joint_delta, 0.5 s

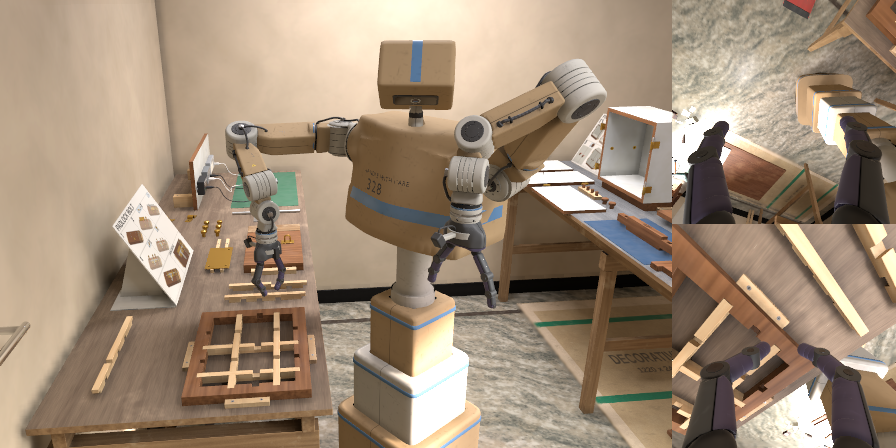R joints 95 36 -117 115 -65 -6 -22, 323 -252 87, -2 1 -100, -99 -16 1, 31, tips 0 -24 146, 0 24 147. L joints -12 140 16 130 -53 34 -116, 285 376 309, 0 0 -100, 0 -100 0, 126, tips 0 75 146, 0 -74 147. Torso joints 577. Base. Camera 1167 1030 849, -61 -71 -35, -76 65 -1

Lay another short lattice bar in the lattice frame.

R537764428634496428018501t500501500i500500500 L499501501500500500500500 B500500500
